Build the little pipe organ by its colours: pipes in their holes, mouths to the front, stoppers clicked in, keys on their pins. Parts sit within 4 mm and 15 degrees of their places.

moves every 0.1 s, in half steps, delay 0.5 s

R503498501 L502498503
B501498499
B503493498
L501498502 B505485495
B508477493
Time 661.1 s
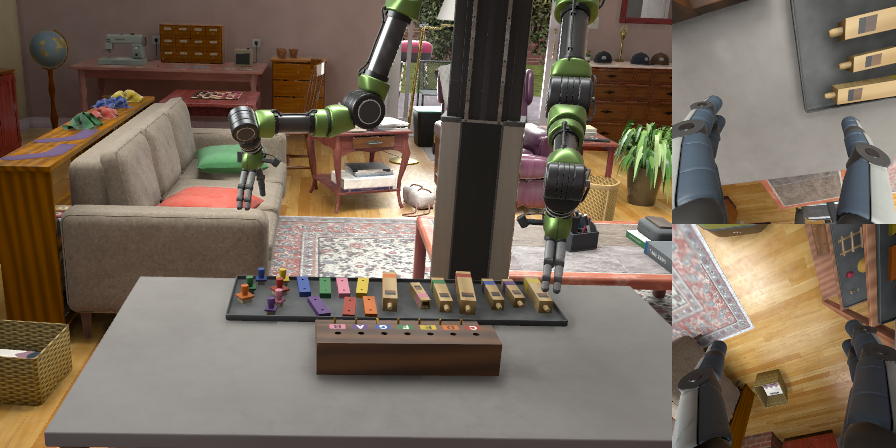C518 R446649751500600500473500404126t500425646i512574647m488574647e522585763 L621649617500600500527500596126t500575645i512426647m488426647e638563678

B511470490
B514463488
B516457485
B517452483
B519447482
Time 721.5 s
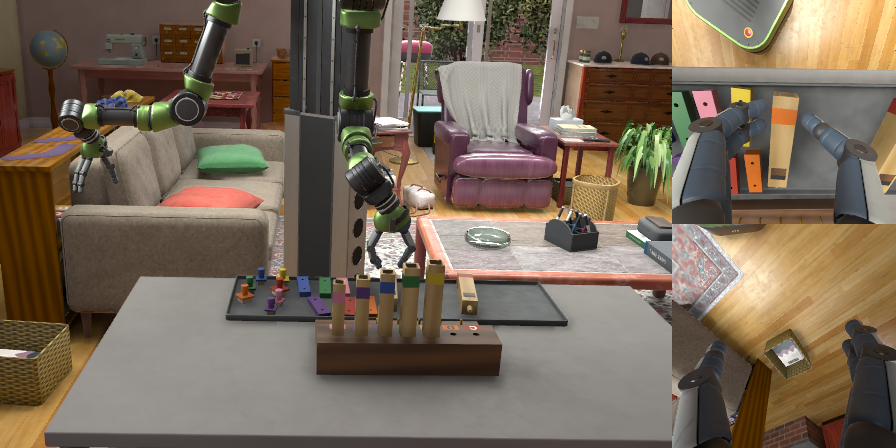C518 R318657805500600500447500415126t500425646i512574647m488574647e394593795 L538667677501599510600500494038t500528646i512473646m488473646e517595757

L506548502
L506546502
L504532501500500500500
hold
hold
L502502501
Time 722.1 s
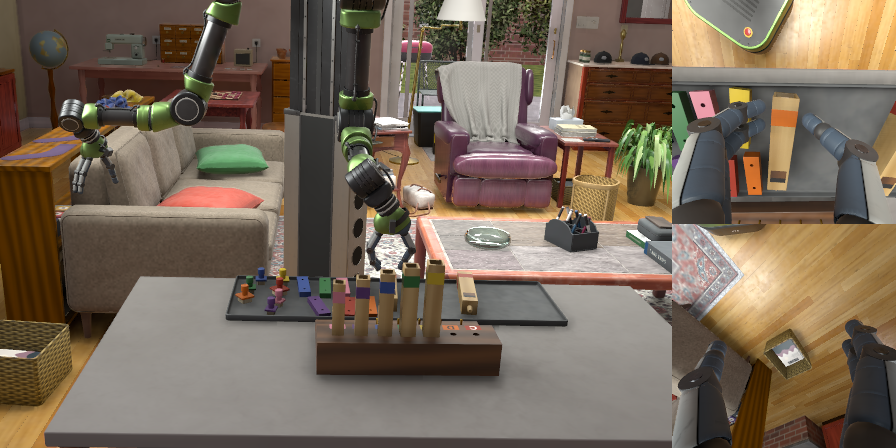C518 R318657805500600500447500415126t500425646i512574647m488574647e394593795 L538669677501599510600500494041t500530646i512471646m488472646e517595756

hold
hold
Lt500494500i500505500m500505500
L502502501
Lt500494500i500505500m500505500
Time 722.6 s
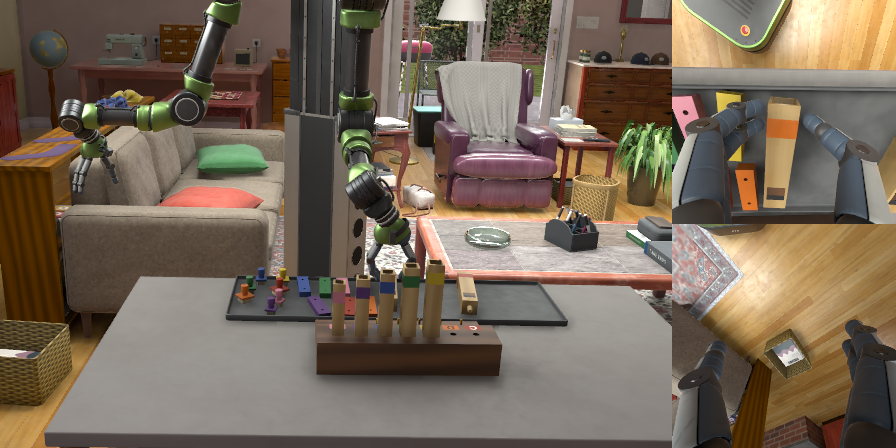C518 R318657805500600500447500415126t500425646i512574647m488574647e394593795 L539675677501599510600499494043t500530646i512470647m488471646e517596755

Li500505500m500505500
Lt500494498i500504499m500504499
L502498501t500486495i500509497m500509497
L502488501t500480491i500514495m500514495
L504470498499498502500t500482493i500513496
L507446488498490512500t500481493i500515495m500516495
L513426475497478526500i500517495m500517495
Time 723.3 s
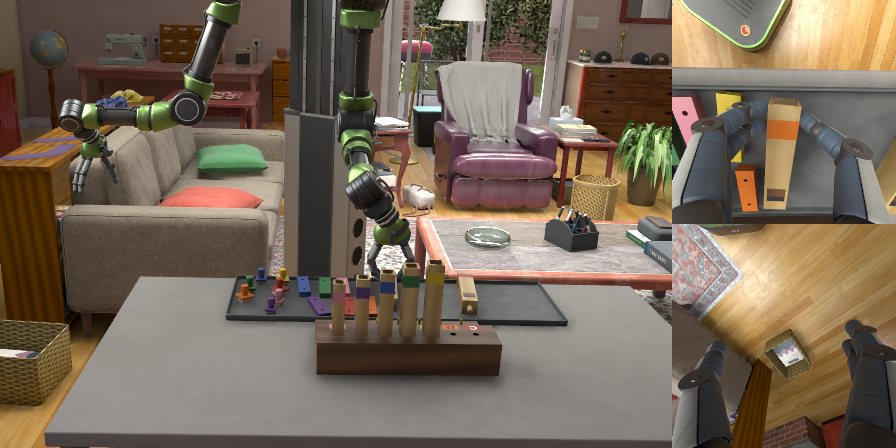C518 R318657805500600500447500415126t500425646i512574647m488574647e394593795 L539675677501599510600500494032t500524646i512475647m488475647e517596755

L523416454493460546500t500481493
L532418433491444563500
L538424417491432573500
L544428407491428579500
L544432404490426580500
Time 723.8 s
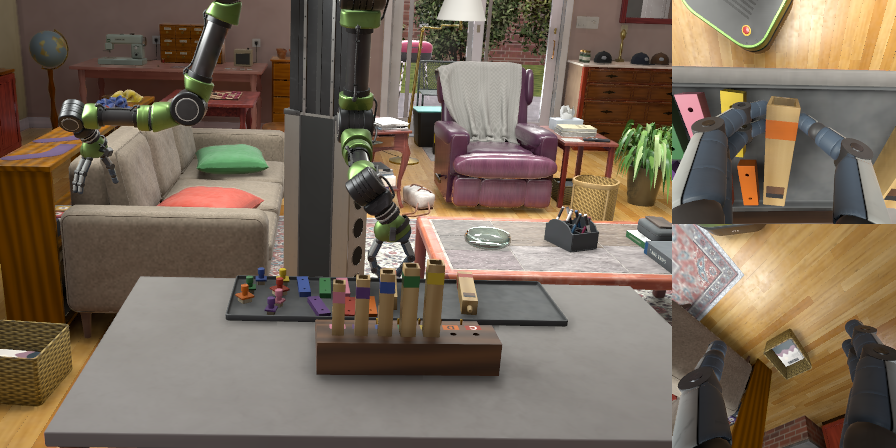C518 R318657805500600500447500415126t500425646i512574647m488574647e394593795 L539672677500600510600501495028t500521644i512476646m488476646e516596756

L545434402490424580500
L543438405493422580500
L541440404494422581500
L540442406496422580500
L538442404496424580500
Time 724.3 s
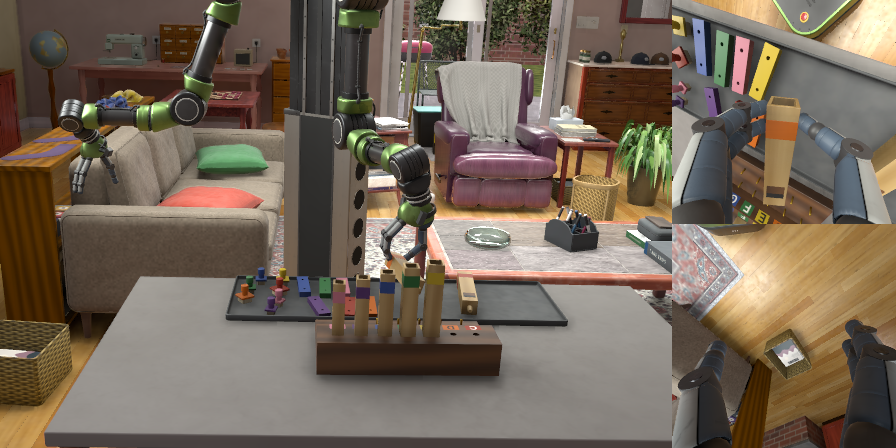C518 R318657805500600500447500415126t500425646i512574647m488574647e394593795 L543658665461592498588538528028t500521644i512476646m488476646e516597740

L536444405497424581500
L534446403497424581500
L531448404499424582500
L531448404499424582500
L530448402500424584500
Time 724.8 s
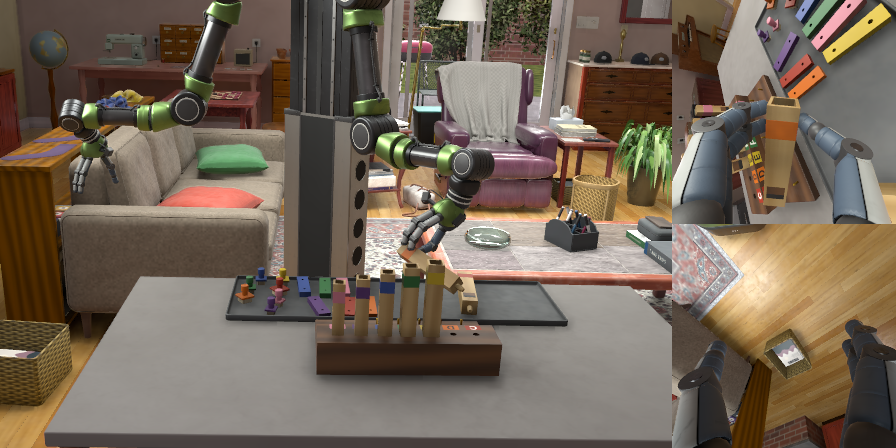C518 R318657805500600500447500415126t500425646i512574647m488574647e394593795 L549646645429560465534574558028t500521644i512476646m488476646e530595722

L528450401500424584500
L525450398501426587500
L522452399499428588500
L519456396499430588500
L515462398499432585500
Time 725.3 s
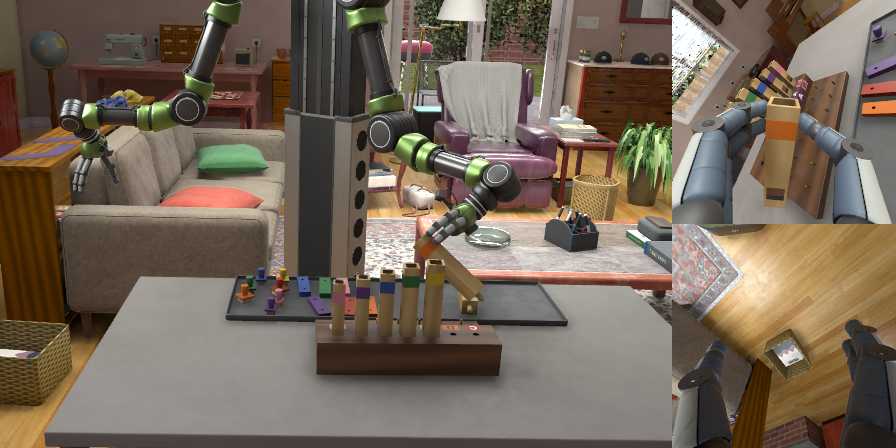C518 R318657805500600500447500415126t500425646i512574647m488574647e394593795 L556635625434522428463574556028t500521644i512476646m488476646e540592715

L511472412499442572500
L507480433498456556500
L503488459497472534500
hold
Lt500482494m500518494
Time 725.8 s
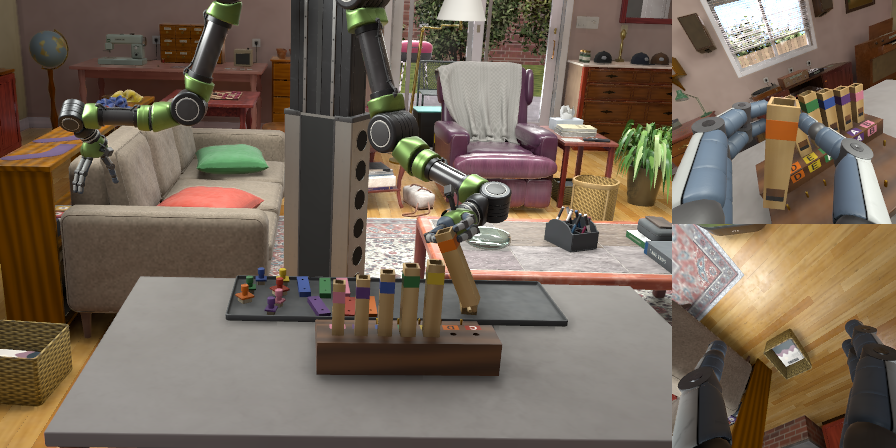C518 R318657805500600500447500415126t500425646i512574647m488574647e394593795 L561625605472495404410536525028t500521644i512476646m488476646e539592714

hold
hold
hold
Lt500482494i500516495m500516495
hold
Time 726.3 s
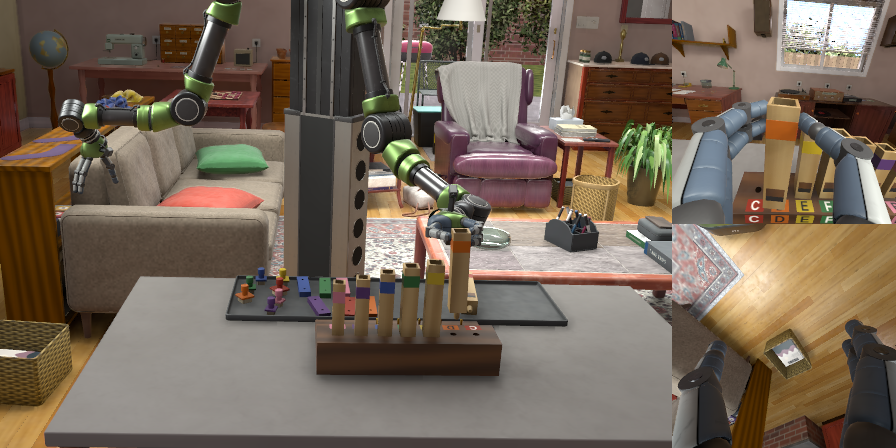C518 R318657805500600500447500415126t500425646i512574647m488574647e394593795 L564621592501489401400502498028t500521644i512476646m488476646e535592713

L497498503
Lt500483494i500515495m500515495
hold
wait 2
L498504483502498501500
L497510466
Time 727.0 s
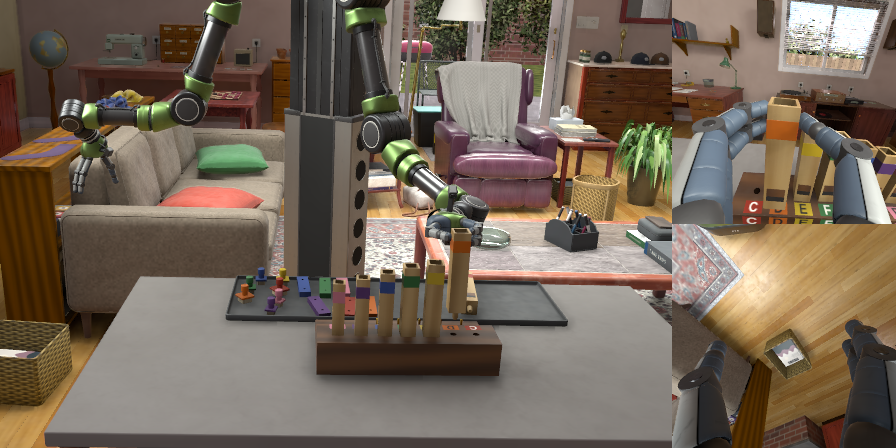C518 R318657805500600500447500415126t500425646i512574647m488574647e394593795 L564621591503489401400501497028t500522645i512477646m488477646e535592713

L494514451502496504500
L494516448
L495516459500496503500
L498518477
L501520493
L503524500502500501500
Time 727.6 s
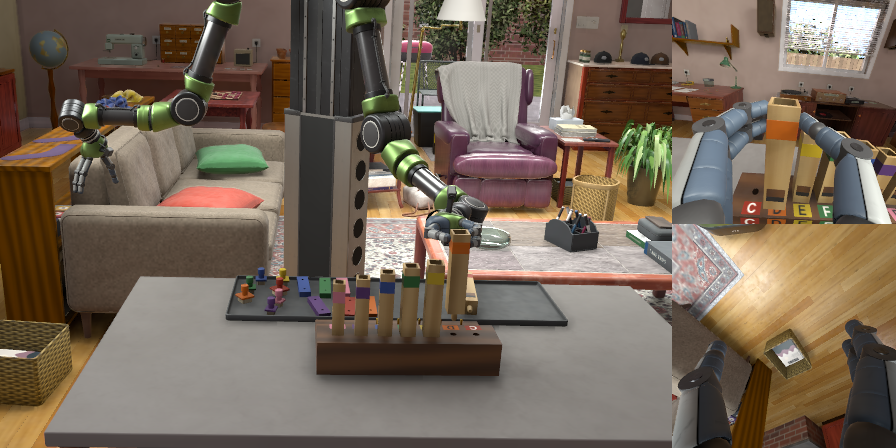C518 R318657805500600500447500415126t500425646i512574647m488574647e394593795 L563621590504489401400501496028t500522645i512477646m488477646e535592711

L504526501500500503500
L507528501501500506500
L506522502
Lt500484495
hold
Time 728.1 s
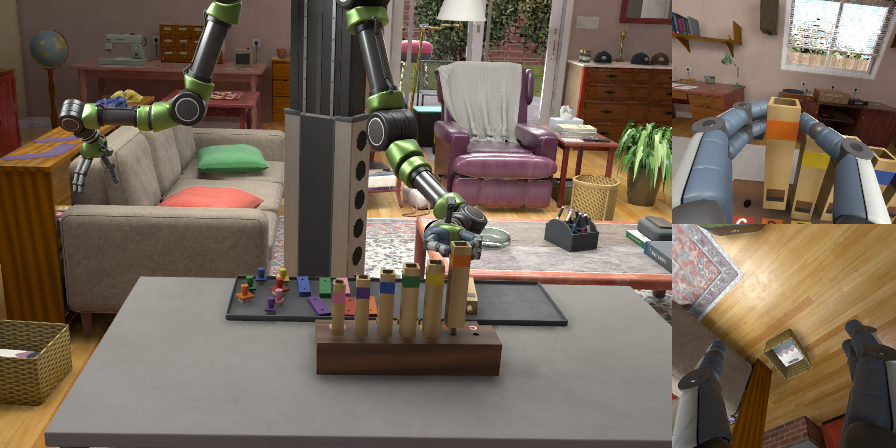C518 R318657805500600500447500415126t500425646i512574647m488574647e394593795 L562625582506490401400499494028t500522645i512477646m488477646e538589704

L502500501
hold
hold
hold
Lt500488497i500510497m500511497
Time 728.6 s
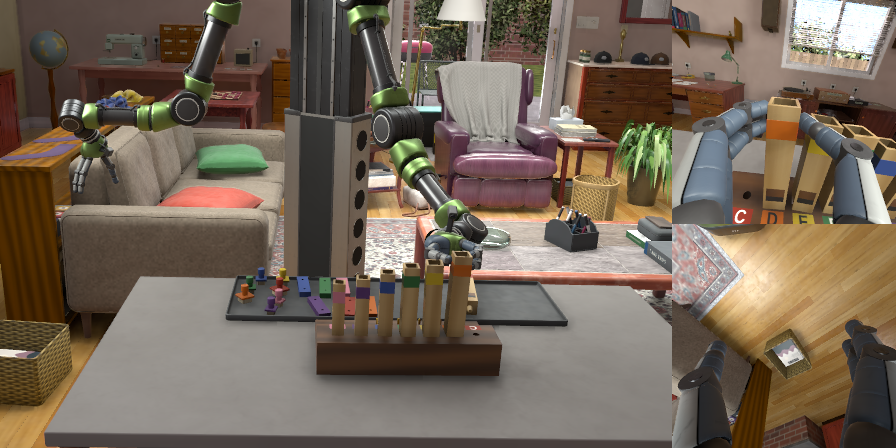C518 R318657805500600500447500415126t500425646i512574647m488574647e394593795 L563629582506490401400497494028t500522645i512477646m488477646e541586699

L502500504t500496499i500504499m500504499
Lt500501500i500499500m500499500
L502500507t500502500i500498500m500498500
L503498513t500503500i500497500m500497500
L502496523500502497500i500497500m500497500
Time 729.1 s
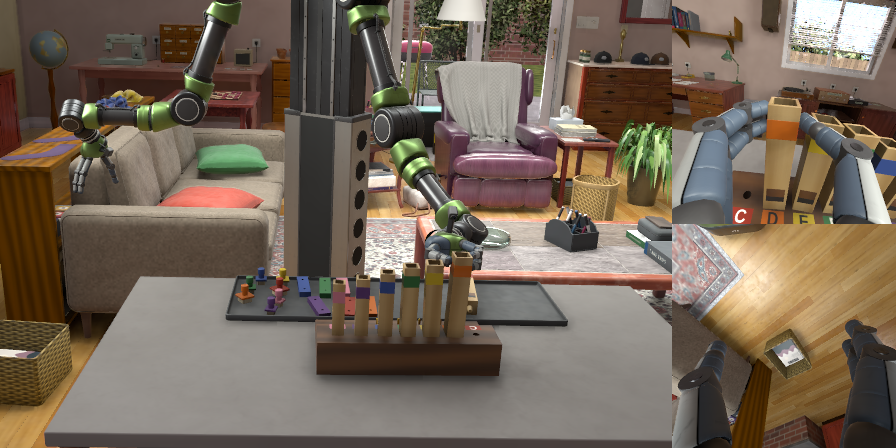C518 R318657805500600500447500415126t500425646i512574647m488574647e394593795 L563630582506490401400497494028t500522645i512477646m488477646e541586699

L505496544499510486500i500498500m500498500
L507500566499522470500
L516506587497536451500
L522516599497548435500t500501500
L529524605496556426500t500502500
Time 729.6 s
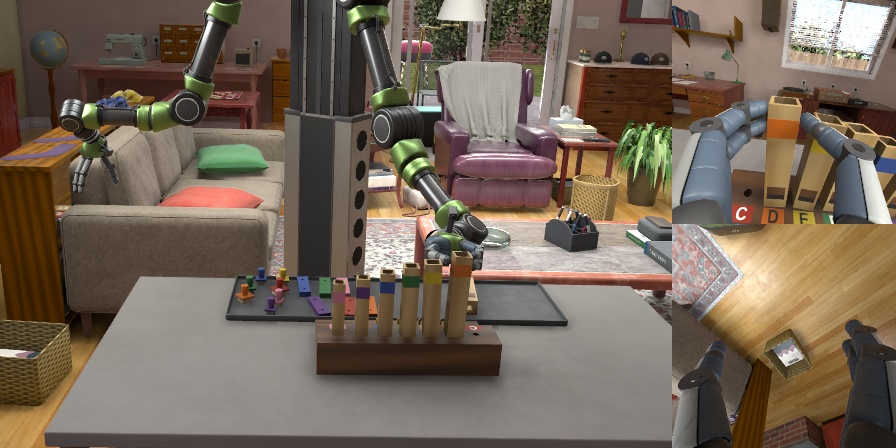C518 R318657805500600500447500415126t500425646i512574647m488574647e394593795 L563630583506490401400496494034t500525645i512475646m488474646e541586700

L534528606499562421500
L535532608500564419500
L535532608498564418500i500499500
L535532608498564418500
L534532606498564418500
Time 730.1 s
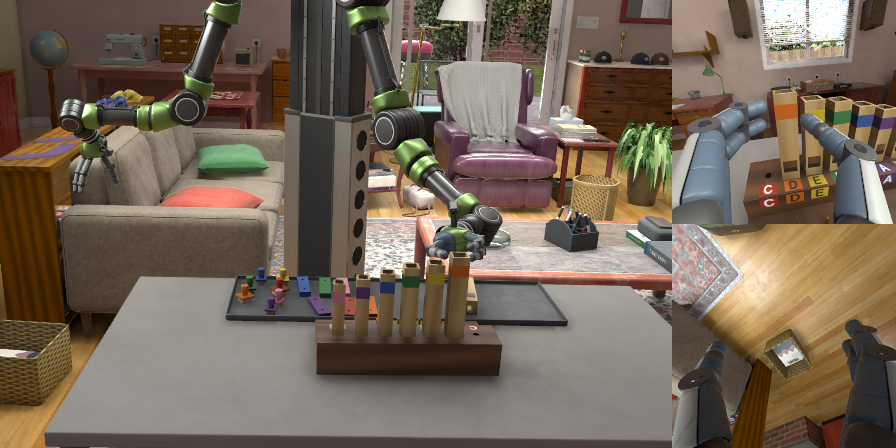C518 R318657805500600500447500415126t500425646i512574647m488574647e394593795 L564630594489490401402517509037t500527645i512473646m488473646e542588706

L532530605497564417500
L532532605497564417500
L531532604497564417500
L531532604498564415500
L529532602498564415500
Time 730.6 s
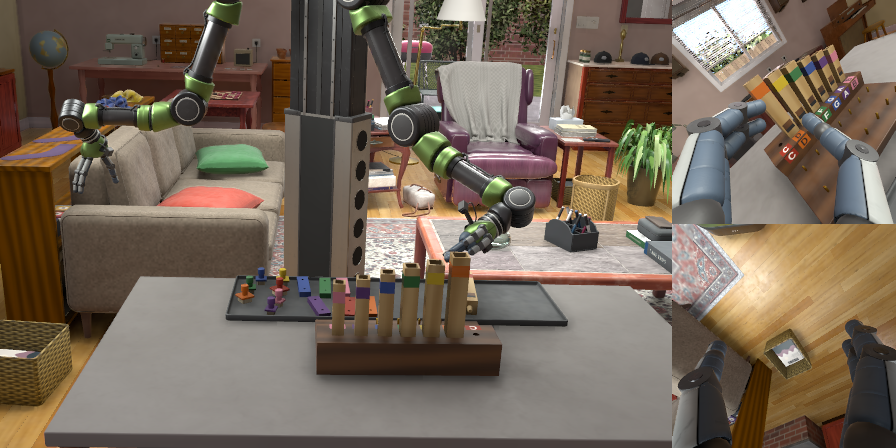C518 R318657805500600500447500415126t500425646i512574647m488574647e394593795 L570637616446507416440566544039t500529645i512472646m488473646e551586707

L529532602498564415500
L526534603497564417500
L525536601498564418500
L523538603498564418500
L523538603497564417500
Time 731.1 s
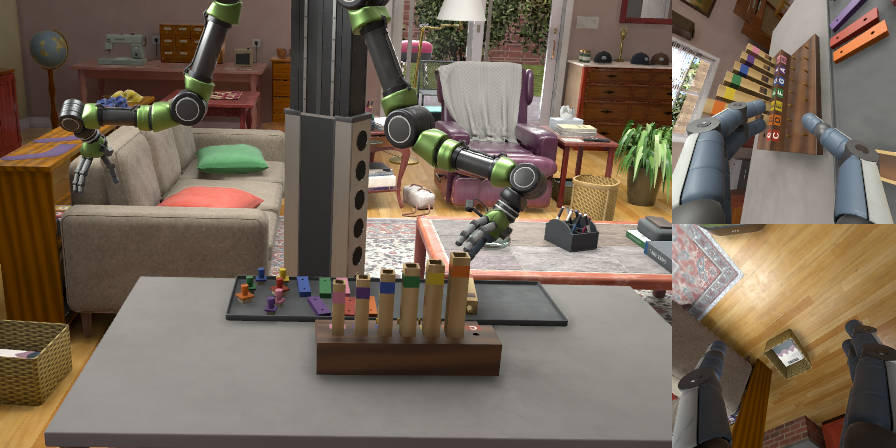C518 R318657805500600500447500415126t500425646i512574647m488574647e394593795 L575644635430537439497583555039t500529645i512472646m488473646e550588712

L523540603497562417500
L522542602497562417500
L522548599497562417500
L520550592497560419500
L515546575498552431500
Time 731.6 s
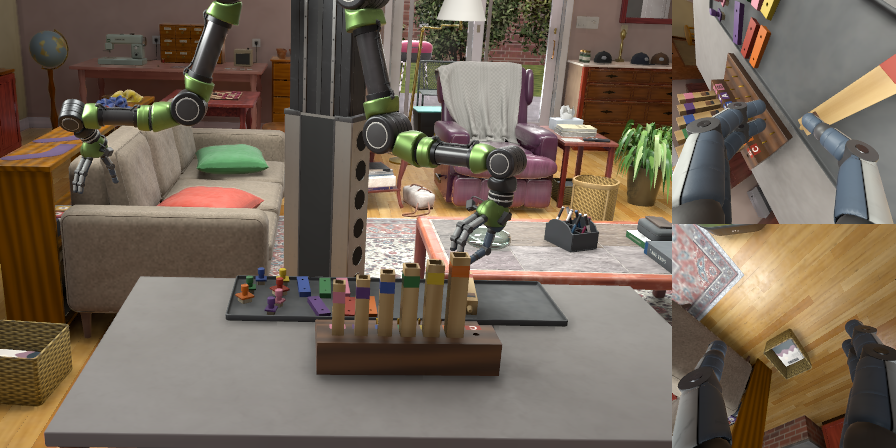C518 R318657805500600500447500415126t500425646i512574647m488574647e394593795 L581653656444576468566565539039t500529645i512472646m488473646e537594721

L509538555498540446500
L507526532500524466500
hold
L503506505
hold
